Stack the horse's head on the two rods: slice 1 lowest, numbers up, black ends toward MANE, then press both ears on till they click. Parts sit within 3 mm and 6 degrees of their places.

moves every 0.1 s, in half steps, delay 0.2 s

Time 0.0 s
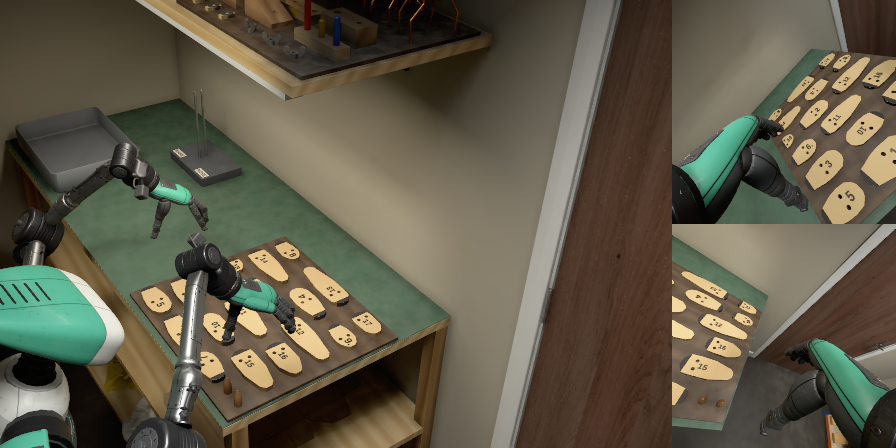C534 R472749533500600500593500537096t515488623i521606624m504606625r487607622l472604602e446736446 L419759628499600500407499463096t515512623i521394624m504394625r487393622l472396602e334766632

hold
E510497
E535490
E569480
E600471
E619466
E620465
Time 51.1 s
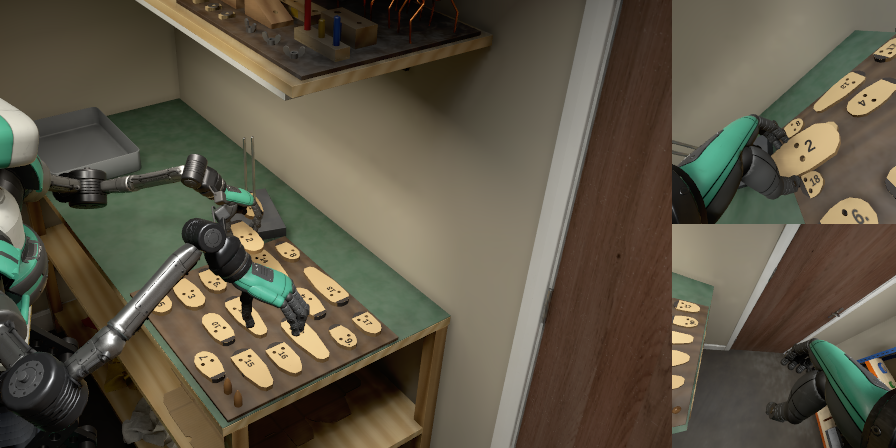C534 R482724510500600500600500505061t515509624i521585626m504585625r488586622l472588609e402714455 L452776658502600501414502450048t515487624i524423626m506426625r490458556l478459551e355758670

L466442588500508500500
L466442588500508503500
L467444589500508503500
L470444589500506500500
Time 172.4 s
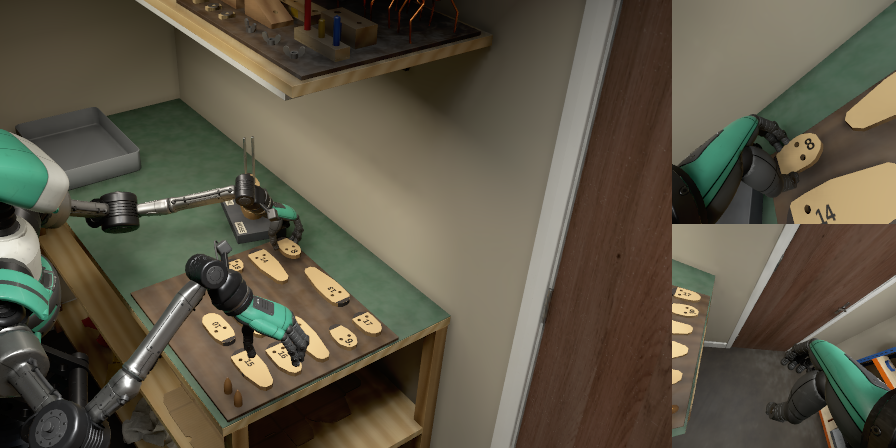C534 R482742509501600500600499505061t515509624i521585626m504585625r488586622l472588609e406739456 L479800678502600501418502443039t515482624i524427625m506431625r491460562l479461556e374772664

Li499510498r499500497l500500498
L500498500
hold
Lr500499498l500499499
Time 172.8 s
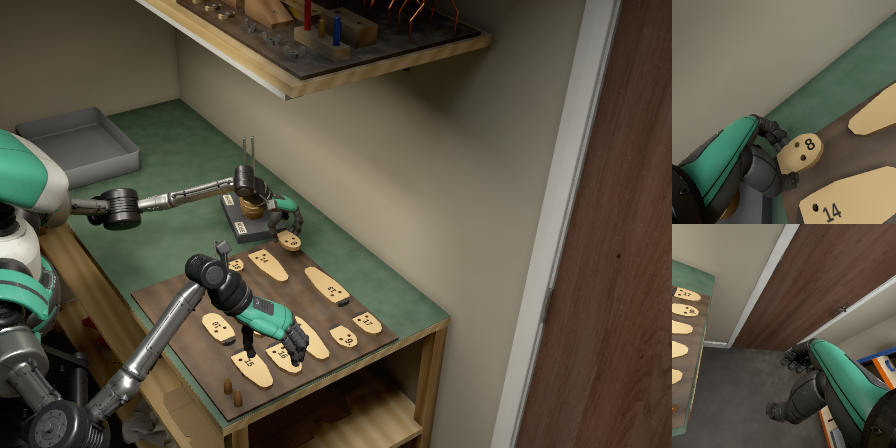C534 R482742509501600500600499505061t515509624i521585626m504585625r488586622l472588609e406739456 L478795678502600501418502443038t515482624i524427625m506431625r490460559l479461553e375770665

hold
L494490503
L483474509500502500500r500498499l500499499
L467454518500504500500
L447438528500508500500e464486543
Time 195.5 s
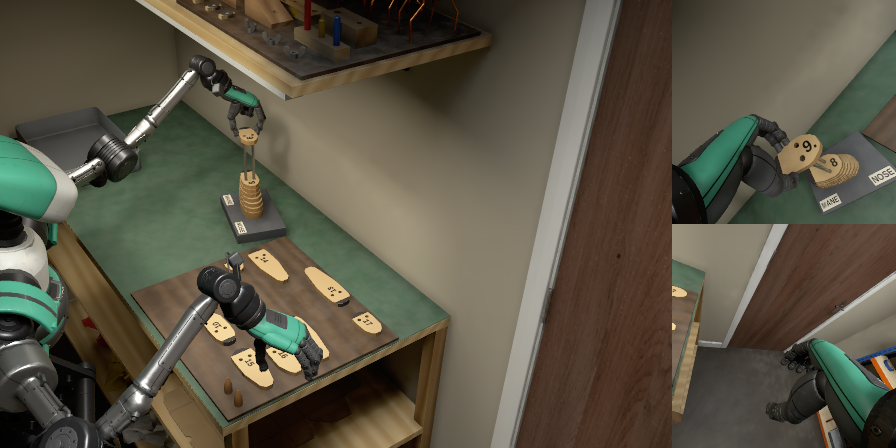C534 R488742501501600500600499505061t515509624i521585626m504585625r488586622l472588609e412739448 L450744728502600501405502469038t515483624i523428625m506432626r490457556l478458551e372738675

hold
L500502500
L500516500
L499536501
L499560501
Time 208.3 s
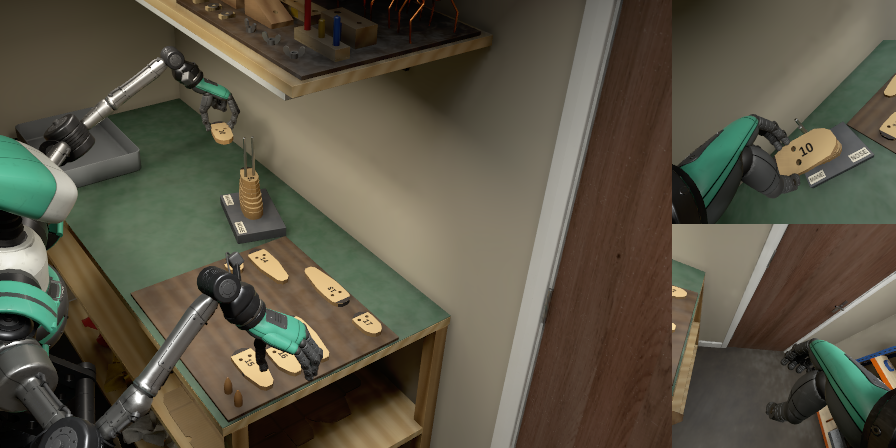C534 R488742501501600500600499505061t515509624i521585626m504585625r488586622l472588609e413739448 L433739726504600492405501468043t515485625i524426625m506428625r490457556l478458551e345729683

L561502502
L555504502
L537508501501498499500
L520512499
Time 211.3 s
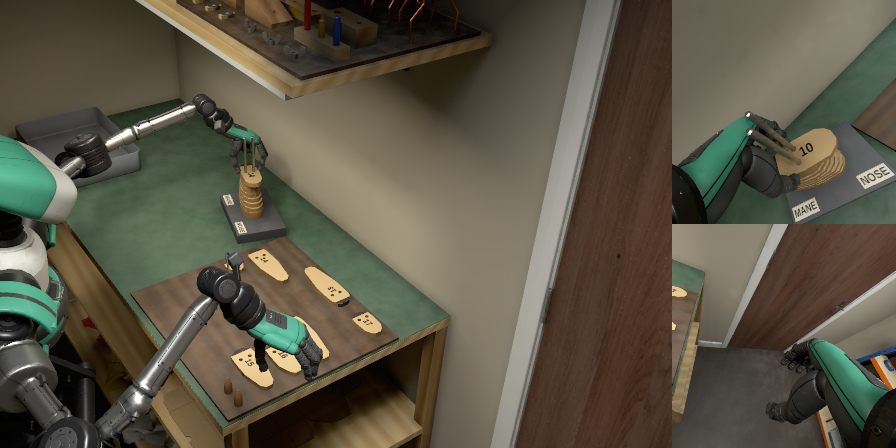C534 R488742501501600500600499505061t515509624i521585626m504585625r488586622l472588609e412739448 L451772726505600491405502468043t515485625i524426625m506428625r490457556l478458551e355740682

Le512526492
Le515528492
Le517528491
Le518526489
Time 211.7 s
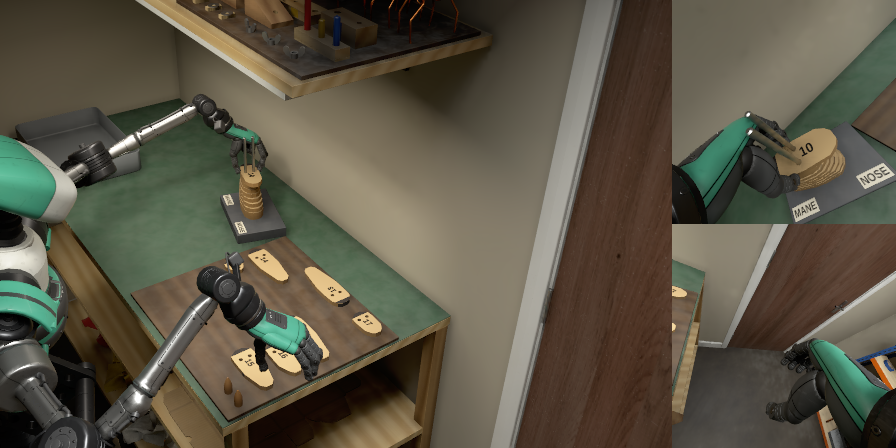C534 R488742501501600500600499505061t515509624i521585626m504585625r488586622l472588609e412739448 L451772726505600491405502468043t515485625i524426625m506428625r490457556l478458551e357745680

Le519526488
L499502501
hold
hold
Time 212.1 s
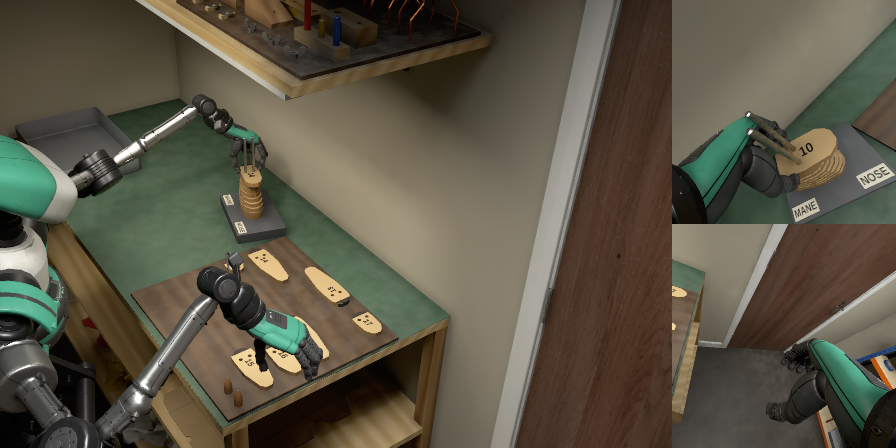C534 R488742501501600500600499505061t515509624i521585626m504585625r488586622l472588609e412739448 L451772726505599491405502468043t515485625i524426625m506428625r490457556l478458551e360751678

L500504500t501484498i499508499
Lt500493499i500503499m500503499
Lt500501500i500499500m500499500
Lt500501500i500499500m500499500
Lt500502500i500499500m500498500
L499496501t500502500i500498500m500498500
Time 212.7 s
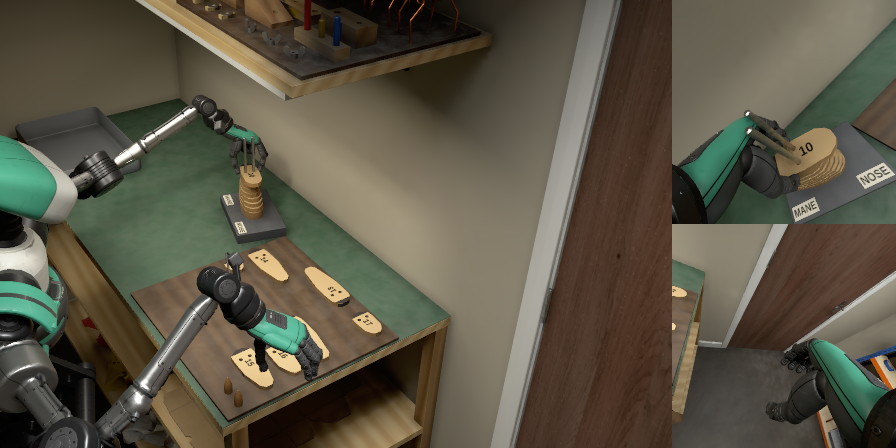C534 R488742501501600500600499505061t515509624i521585626m504585625r488586622l472588609e413739448 L451773726505600491405502468046t515487624i524425625m507427626r490457556l478458551e361751678

L495480506500498500500t500504500i500495500m500495500
L488462513t500508500i500490500m500488500r500501502l500501501
L461454524501496501500t500509500i500488500m500486500r500502506l501502505
L435460527501494501500t500505500r500502504l500501504
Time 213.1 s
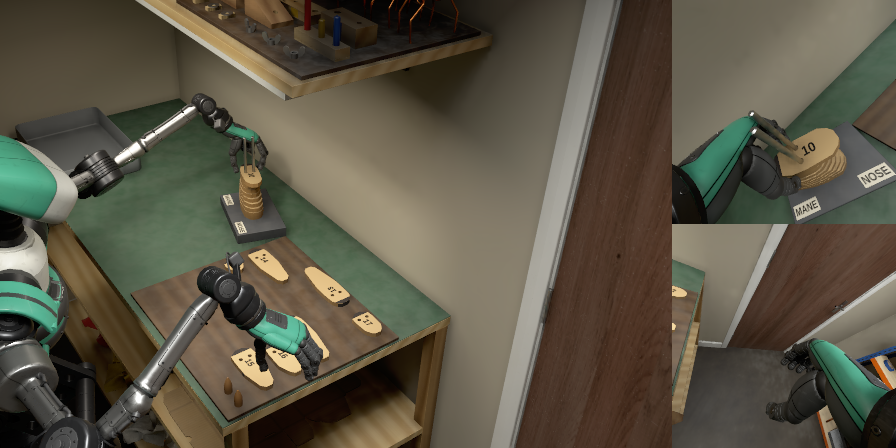C534 R488742501501600500600499505061t515509624i521585626m504585625r488586622l472588609e413739448 L450770727505600491406502467053t515490625i524421625m507422626r490457556l478458551e361751678

L414476511500494500500r500501506l501501506
L412490487500494500500r500501505
L432502465500494500500r500501505l501501503
L458508451500496500500r500500502
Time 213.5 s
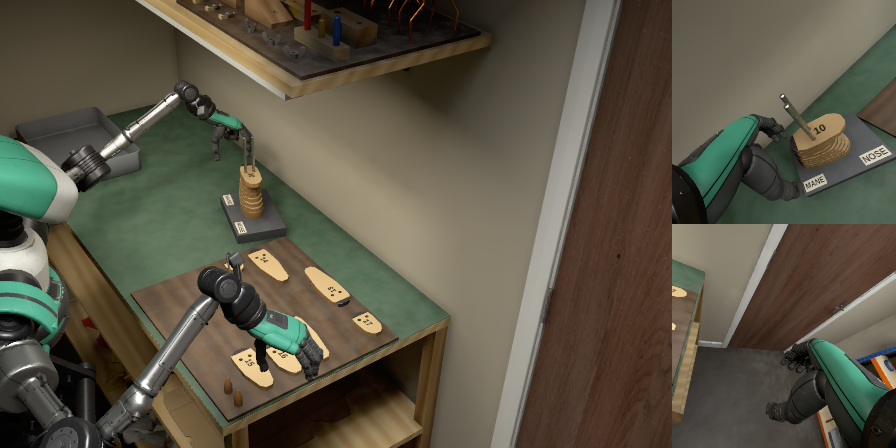C534 R488742501501600500600499505061t515509624i521585626m504585625r488586622l472588609e413739448 L436764730505600493407502463071t515496625i524411625m507410626r490459562l478460557e352749681

L474512446499498501500r500500501l500500501
L480514436499498501500e439492498
L484518420499496501500e456524492
L486524411500494500500e471548487
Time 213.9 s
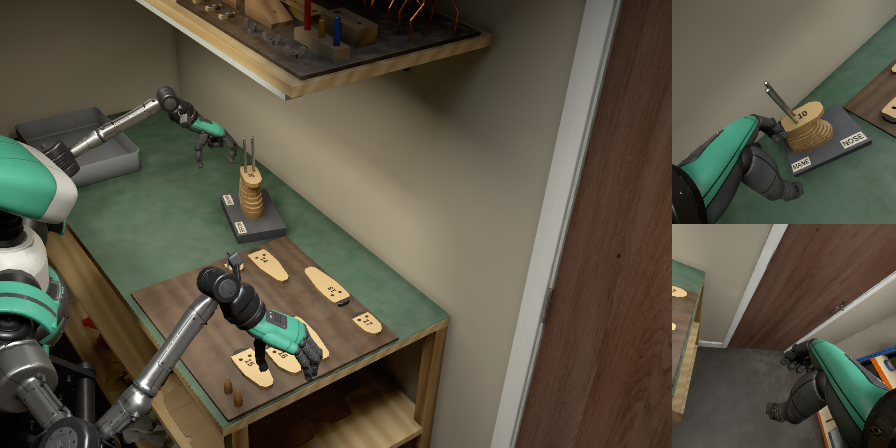C534 R488742501501600500600499505061t515509624i521585626m504585625r488586622l472588609e413739448 L428766720505600493408502460071t515496625i524411625m507410626r490460566l479461559e332747683

L491526406500494500500
L501526398500494500500
L509528395500494503500
L517528396499494501500
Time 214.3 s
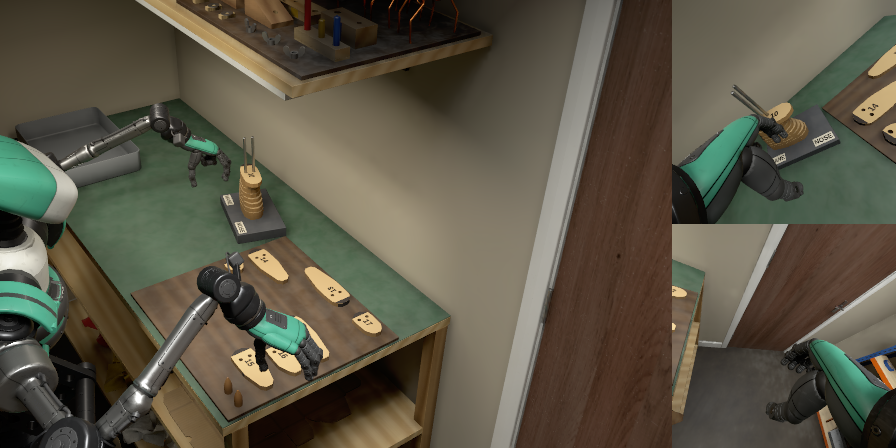C534 R488742501501600500600499505061t515509624i521585626m504585625r488586622l472588609e413739448 L426770701506600494410503457071t515496625i524411625m507410626r490460566l478461559e325755680

L524528397499494501500
L527526397500494500500
L528524398500494500500
L529526400500494500500
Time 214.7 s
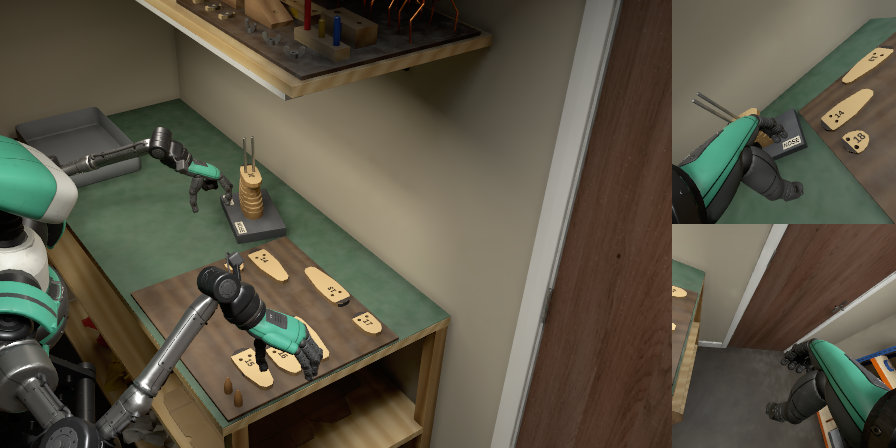C534 R488742501501600500600499505061t515509624i521585626m504585625r488586622l472588609e413739448 L430776680505600495412502452071t515496625i524411625m507410626r490460566l479461559e325756680

L534526401500494500500
L535528399499494501500
L535526399499494501500
L535526399500494500500
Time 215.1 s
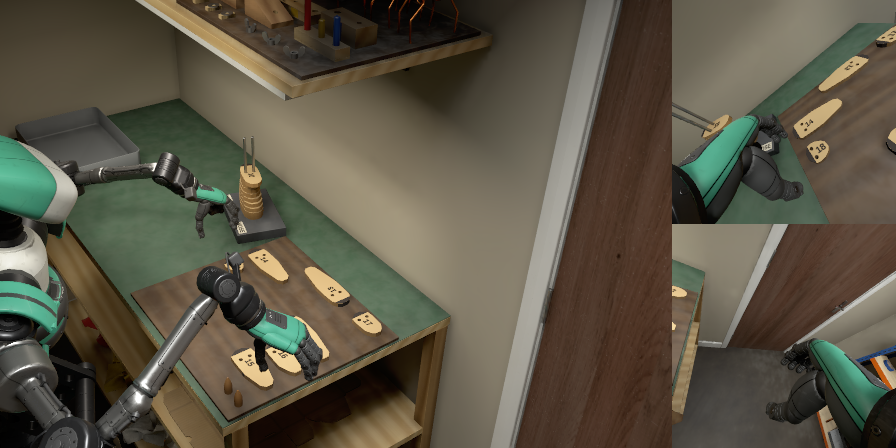C534 R488742501501600500600499505061t515509624i521585626m504585625r488586622l472588609e413739448 L437781659505600496414502448071t515496625i524411625m507410626r490460566l479461559e336759680

L535528399501494499500
L534530401500496500500
L533532405500496500500
L530532414500496500500
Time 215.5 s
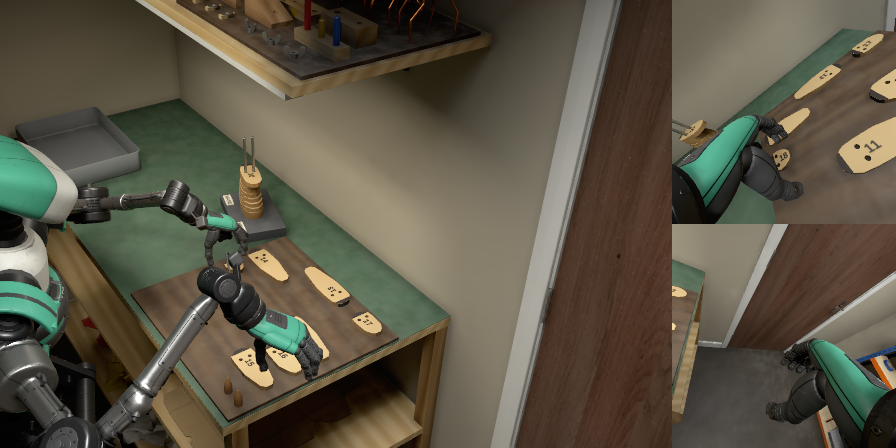C534 R488742501501600500600499505061t515509624i521585626m504585625r488586622l472588609e413739448 L444787638505600497417502445071t515496625i524410625m507410626r490460566l479461559e354771672

L524530432500496500500
L516526455
L509522476500498500500
L504516487
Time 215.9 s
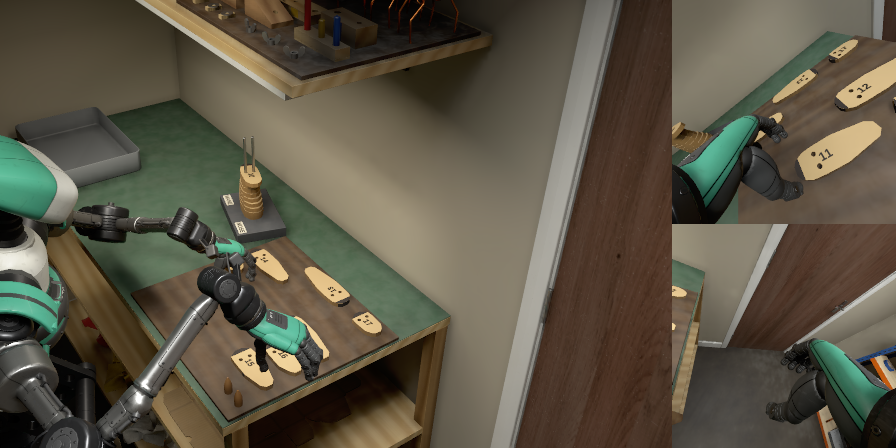C534 R488742501501600500600499505061t515509624i521585626m504585625r488586622l472588609e413739448 L450794622504600497418502442071t515496625i524410625m507410626r490460566l479461559e367778661

L501510496
hold
hold
hold
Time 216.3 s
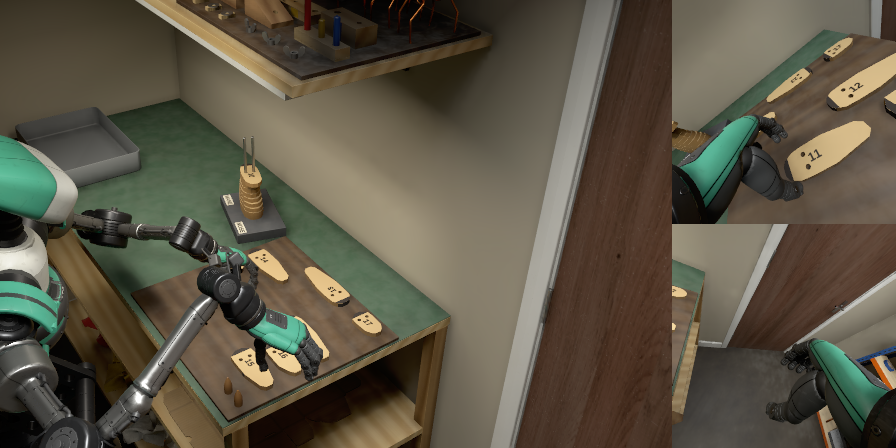C534 R488742501501600500600499505061t515509624i521585626m504585625r488586622l472588609e413739448 L451797619504600497419502442071t515496625i524410625m507410626r490460566l479461559e369780659

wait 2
L500502500i500501500m500501500
L498514496t500496500i500505500m500505500
L495528493
L497534494t500496500i500505500m500505500
L497532497t500496500i500505500m500505500
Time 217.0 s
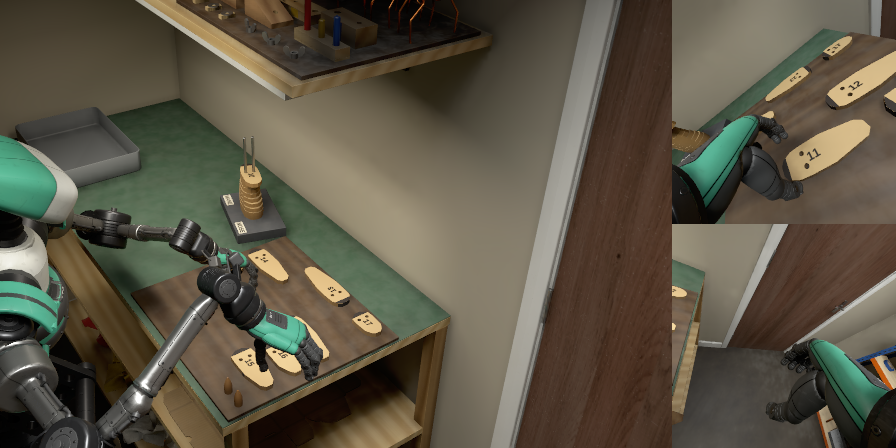C534 R488742501501600500600499505061t515509624i521585626m504585625r488586622l472588609e413739448 L451799619504600497419502442066t515495625i524414625m507413626r490460566l479461559e368780659

L500522500t500496500i500505500m500505500
L500514500t500496500i500505500m500505500
L500508500t500496500i500505500m500505500
Lt500496500i500505500m500506500
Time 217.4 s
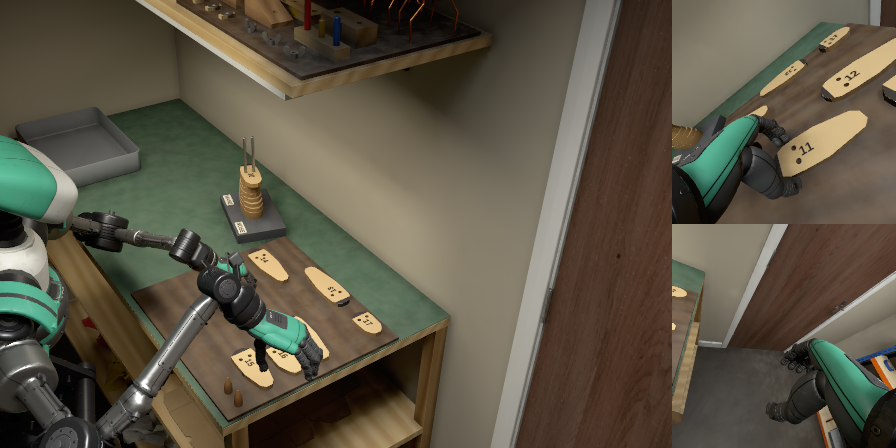C534 R488742501501600500600499505061t515509624i521585626m504585625r488586622l472588609e413739448 L451804618504600497419502442056t515490625i524420625m507419626r490460566l479461559e366782658

Lt500496500i500505500m500506500
Lt500501500i500499500m500506500
Lt500497500i500501500m500502499
Lt501488499i499505499m500504498r500500498l500500499
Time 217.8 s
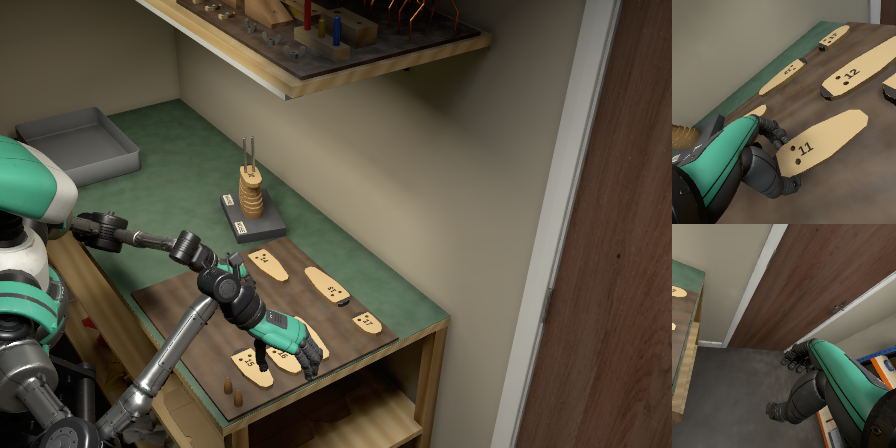C534 R488742501501600500600499505061t515509624i521585626m504585625r488586622l472588609e413739448 L451805618504600497419502442049t515488625i524424626m506425626r490460566l479461559e366783658

Lt501479497i499510498m500507497r500500497l501500497
L500494500t501478496i499510498m499509497r500500497
L499476499t501478496i499511498m499511497r500500497l501499497
L499458499r500500497e516484504
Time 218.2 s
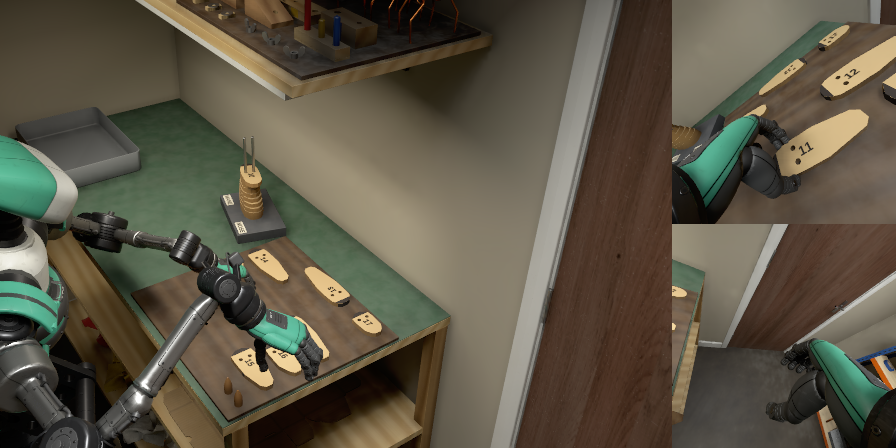C534 R488742501501600500600499505061t515509624i521585626m504585625r488586622l472588609e413739448 L451805618504600497419502442046t515486624i524424625m507426625r490460564l479461557e366783658

L500450500r500500497l500500498
L500452500r500500497l500500498
L500470500
L500488500r500499497l500499498
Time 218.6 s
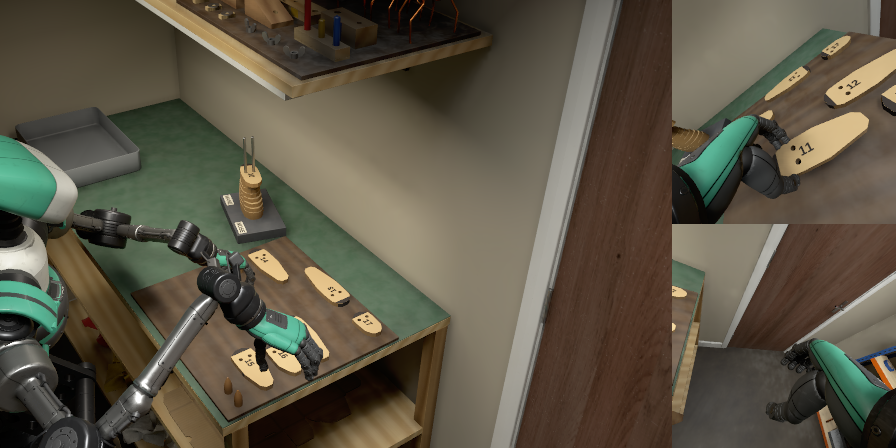C534 R488742501501600500600499505061t515509624i521585626m504585625r488586622l472588609e413739448 L451797618504600497419502442046t515486624i524424625m506427625r490460560l479460555e368780659

hold
hold
L498484514500502500500r499499499l500499498
L494468533500504500500
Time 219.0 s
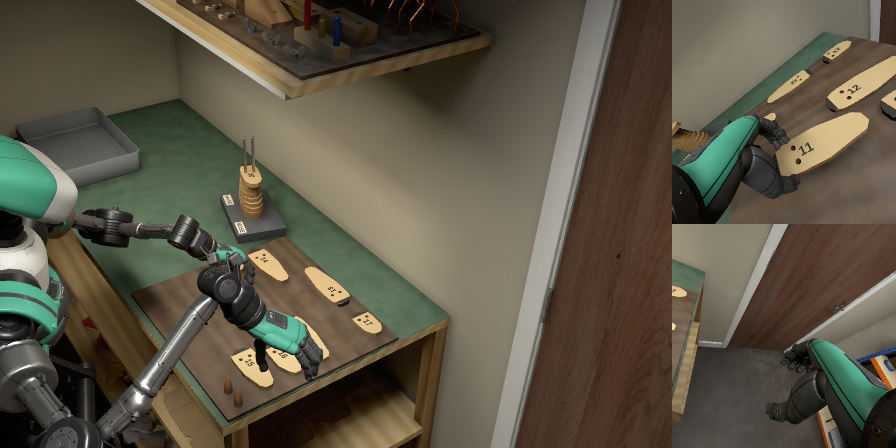C534 R488742501501600500600499505061t515509624i521585626m504585625r488586622l472588609e413739448 L451795618504600497419502442046t515486624i524424625m506427625r490459557l478459552e370779658

L490456558500506500500
L485452576499506499500r500498499
L483448590499506499500
L482446594499508499500
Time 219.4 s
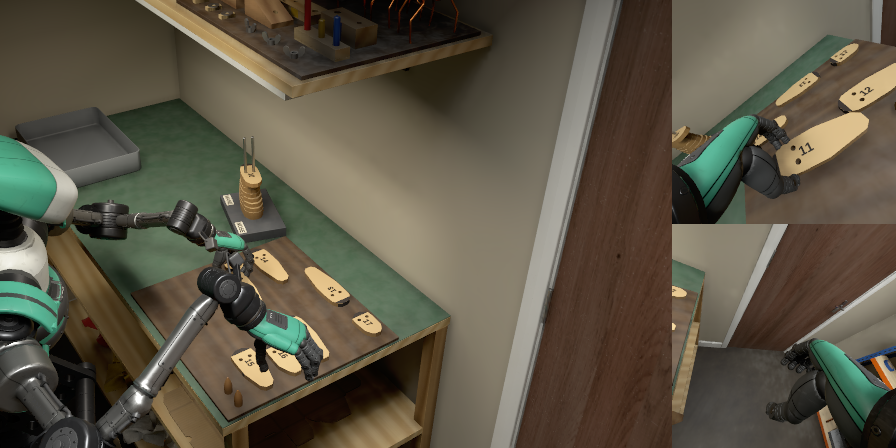C534 R488742501501600500600499505061t515509624i521585626m504585625r488586622l472588609e413739448 L450788627504600497417502444046t515486624i524424625m506427625r490458556l478458551e367777662

L482446594500508500500e450458546
L483448593500506500500e451456542
L484450594500506500500
L483450596499506499500
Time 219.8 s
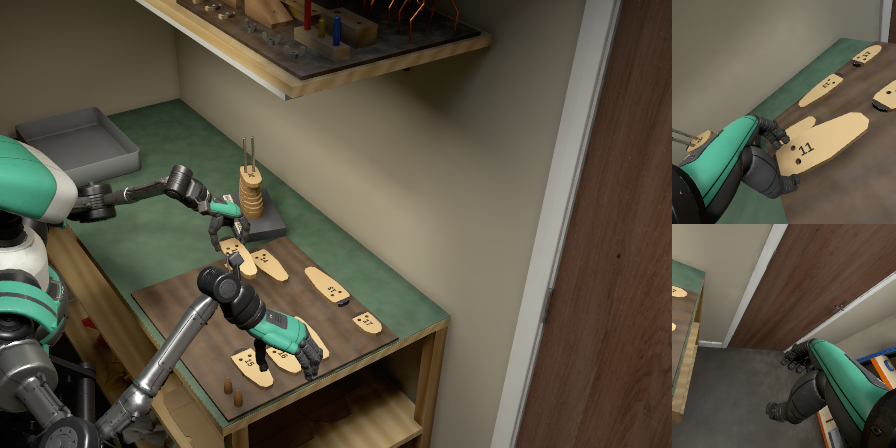C534 R488742501501600500600499505061t515509624i521585626m504585625r488586622l472588609e412739448 L446777646504600496414502449046t515486624i524424625m506427625r490457556l478458550e357770672

L483450596499506499500
L483450596500506500500
L484448594500508500500
L484448594499508499500
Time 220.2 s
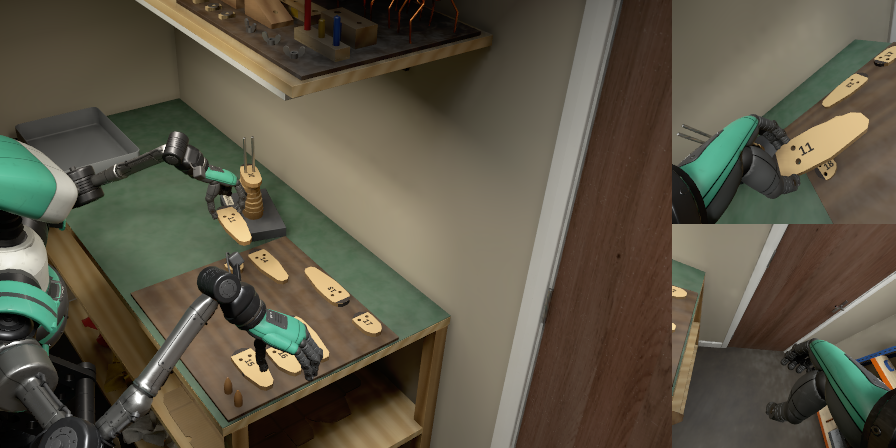C534 R488742501501600500600499505061t515509624i521585626m504585625r488586622l472588609e412739448 L442767666505600495412502453046t515486624i524424625m506427625r490457556l478458550e347762678

L484450594499506499500
L484450594500506500500
L484450594500506500500
L486450595500506500500i499512498m501510498
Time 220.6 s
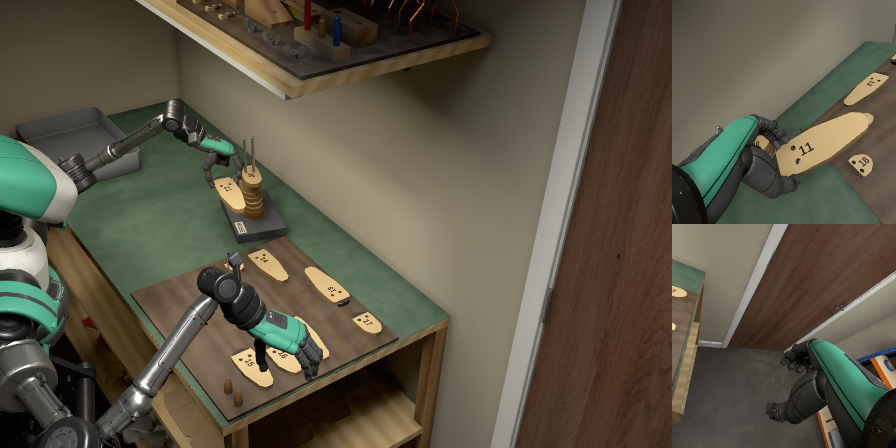C534 R488742501501600500600499505061t515509624i521585626m504585625r488586622l472588609e412739448 L439757685505600493409502458046t515486624i524424625m506427625r490457556l478458550e343755681

L486450595500506500500
L487452594500508500500
L489454593501508499500
L488460587501506499500
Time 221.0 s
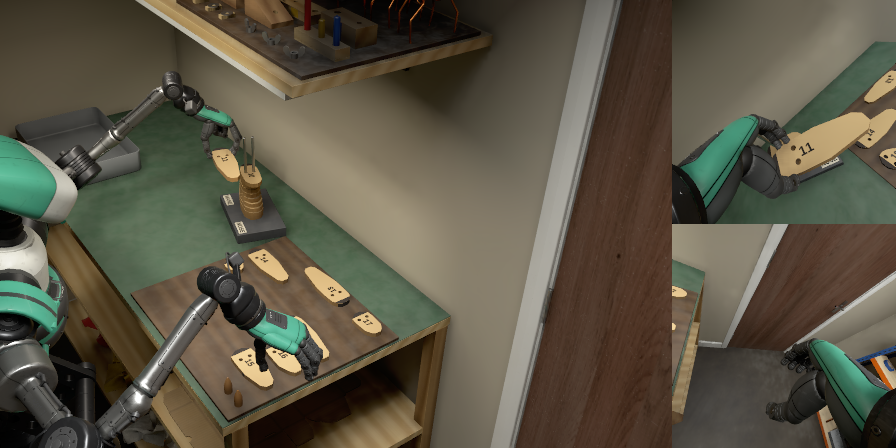C534 R488742501501600500600499505061t515509624i521585626m504585625r488586622l472588609e412739448 L435746705504600492407501462046t515486624i524424625m507426625r490457556l478458550e346750682

L490470570500504500500
L494482551500502500500
L497494533
L498500520
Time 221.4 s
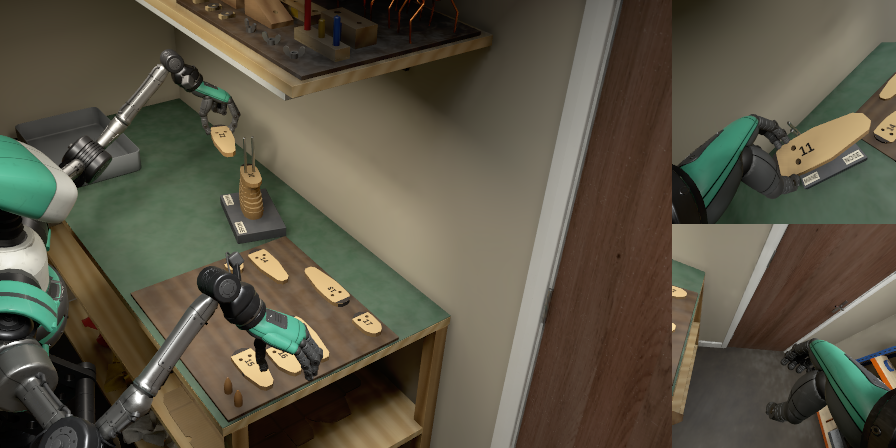C534 R488742501501600500600499505061t515509624i521585626m504585625r488586622l472588609e412739448 L433739722504600492406501467046t515486624i524425625m507426625r490457556l478458550e353743682

L499502510500502500500
hold
hold
hold
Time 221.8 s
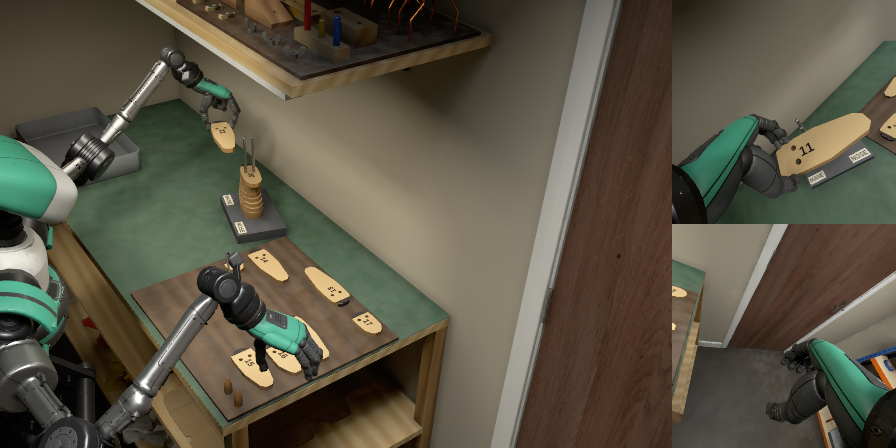C534 R488742501501600500600499505061t515509624i521585626m504585625r488586622l472588609e412739448 L433739726504600491405501468046t515486624i524425625m507426625r490457556l478458550e356741681

hold
L517498499
L537500498500498500500
L554502498
L561504499501498499500
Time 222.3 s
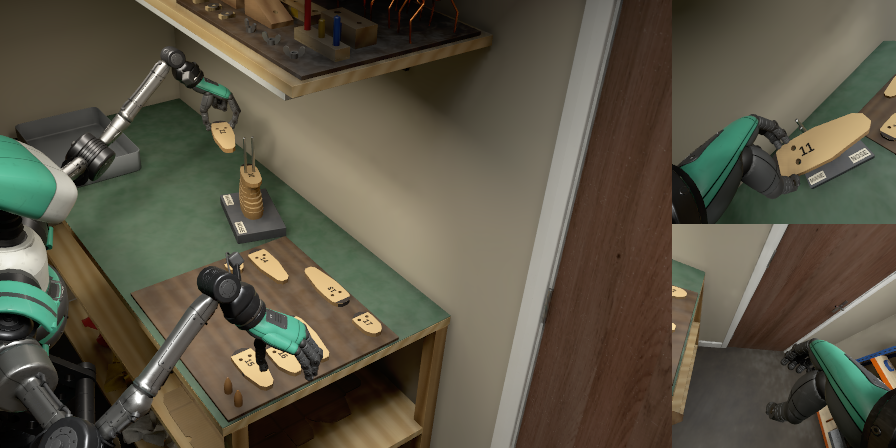C534 R488742501501600500600499505061t515509624i521585626m504585625r488586622l472588609e412739448 L434739726505600492405502468046t515486624i524425625m507426625r490457556l478458550e357741681

L561502499501498499500
L552504499
L534506498500498500500
L517512499
